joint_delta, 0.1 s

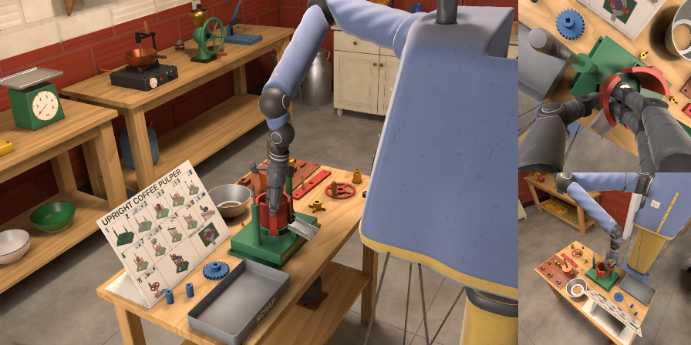R joints 98 35 -124 130 -61 -22 -118, 562 -146 158, 15 3 -99, 46 -89 4, 11, tips 0 -18 175, 15 15 178, -15 15 178. Torso joints 799. Base. Camera -177 1094 1057, 47 -75 -47, -86 -50 -6

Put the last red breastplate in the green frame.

R495505498496504495491489t500534481i500472487m500471486 B500500500
